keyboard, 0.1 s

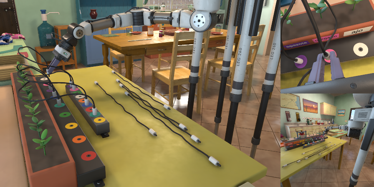R -428 324 1071, -55 77 -32, -50 0 87, 13. Base. Camera 434, 0 38 92, 100 -1 0

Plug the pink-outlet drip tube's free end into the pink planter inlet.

> a3 f3 s1 x13
